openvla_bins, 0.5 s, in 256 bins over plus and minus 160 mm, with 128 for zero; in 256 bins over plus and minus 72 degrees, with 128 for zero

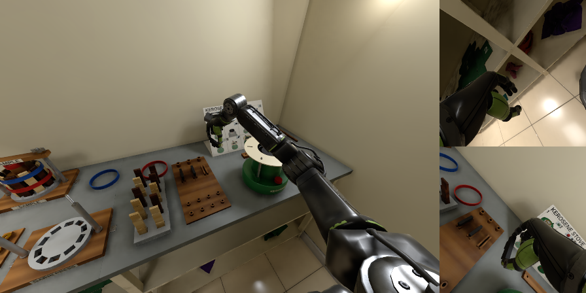R -26 -26 679, -1 82 57, -62 -45 64, 38, tips 15 10 125, 14 81 125, 6 45 63, -10 42 56, -22 42 51. L -375 775 510, -14 91 40, 32 42 -85, 30, tips 15 -24 124, 23 -69 125, 6 -69 125, -10 -40 66, -21 -39 59. Base. Head -22 35. Camera 1439, 0 -82 -57

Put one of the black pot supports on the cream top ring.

205 105 103 129 93 105 61 128 128 128 128 128 128 128 128 128 128 128 128 128 128 128 128 128 128 128 128 128 81 128 128 128 128 128 128 128 128 128 128 128 128 128 128 128 128 128 128 128 128
